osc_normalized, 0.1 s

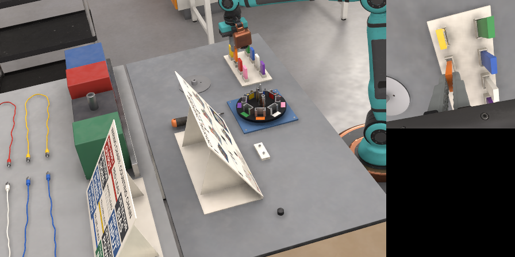R 647 -207 953, 0 0 -100, -96 -28 0, 9. Camera 632 1678 2041, 10 -78 -62, -99 -3 -12

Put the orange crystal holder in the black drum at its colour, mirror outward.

[-0.005, 0.039, 0.134, 0.000, 0.001, -0.069, 1.00]
